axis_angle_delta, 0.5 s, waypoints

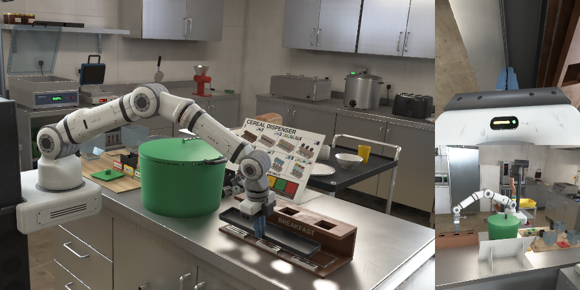R 348 -662 74, 20 0 -98, 98 1 20, 2. Base. Camera -625 -1393 641, 70 67 -25, 70 -72 5

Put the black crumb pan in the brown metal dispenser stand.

position: 2.5 -0.8 -1.4; rotation: -0.51 -0.46 -0.73 0.7; gripper: 0.0
